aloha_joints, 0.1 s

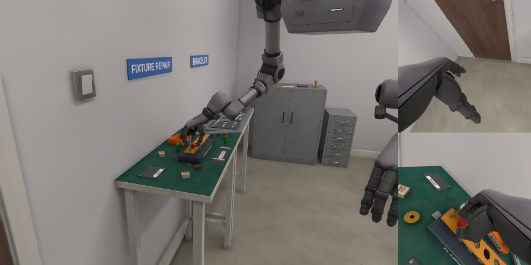R joints -33 13 98 -31 -41 69, 269 -406 78, 5 -5 -100, 76 -64 7, 33, tips 15 23 124, 23 70 125, 5 71 125, -11 40 66, -27 38 59. L joints -20 22 121 13 -63 12, 381 348 206, 0 0 -100, -100 0 0, 96, tips 15 12 123, 26 -105 124, 5 -106 125, -16 -106 122, -40 -102 103. Torso joints 680. Base. Camera 924 469 476, -59 -75 -30, -79 62 1
[-0.345, 0.381, 2.111, 0.230, -1.098, 0.216, 1.00, 0.015, 0.012, 0.123, 0.026, -0.105, 0.124, 0.005, -0.106, 0.125, -0.016, -0.106, 0.122, -0.040, -0.102, 0.103, -0.574, 0.223, 1.714, -0.533, -0.710, 1.201, 0.34, 0.015, 0.023, 0.124, 0.023, 0.070, 0.125, 0.005, 0.071, 0.125, -0.011, 0.040, 0.066, -0.027, 0.038, 0.059, 0.680, 0.000, 0.000, 0.000]

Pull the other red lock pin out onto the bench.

[-0.345, 0.382, 2.111, 0.231, -1.098, 0.217, 1.00, 0.015, 0.012, 0.123, 0.026, -0.105, 0.124, 0.005, -0.106, 0.125, -0.016, -0.106, 0.122, -0.040, -0.102, 0.103, -0.567, 0.219, 1.685, -0.546, -0.690, 1.216, 0.34, 0.015, 0.022, 0.124, 0.023, 0.070, 0.125, 0.005, 0.070, 0.125, -0.011, 0.040, 0.066, -0.027, 0.037, 0.059, 0.680, 0.000, 0.000, 0.000]
